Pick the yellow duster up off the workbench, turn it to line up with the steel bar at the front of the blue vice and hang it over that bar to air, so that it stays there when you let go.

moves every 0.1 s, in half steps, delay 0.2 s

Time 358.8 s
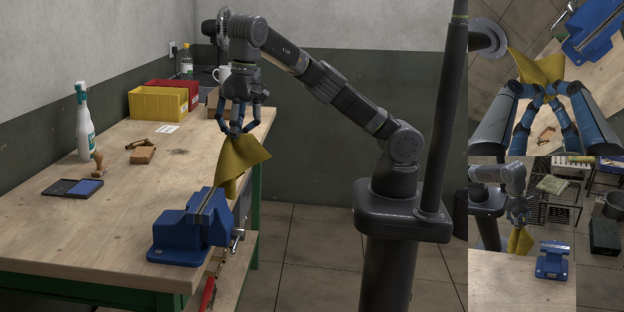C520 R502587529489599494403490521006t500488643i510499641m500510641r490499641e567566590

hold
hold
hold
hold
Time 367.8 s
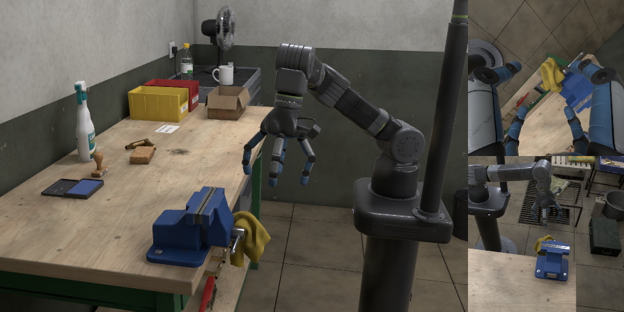C520 R524599494486598485403489521108t500438647i562500647m500562647r438500647e567567583

hold
hold
hold
hold
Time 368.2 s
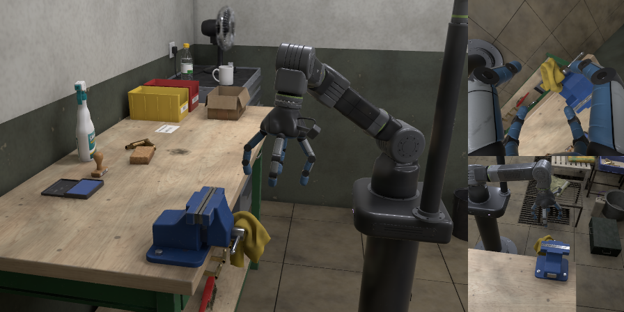C520 R524599494486598485403489521108t500438647i562500647m500562647r438500647e567567583

hold
hold
hold
hold
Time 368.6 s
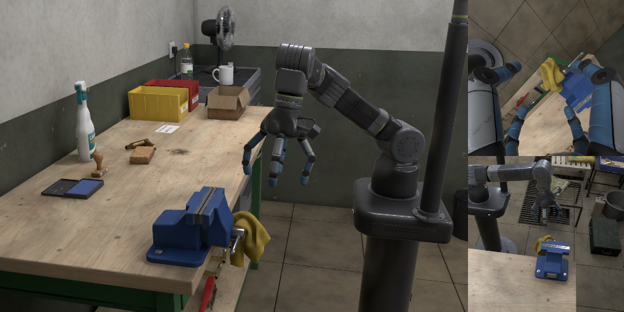C520 R524599494486598485403489521108t500438647i562500647m500562647r438500647e567567583

done
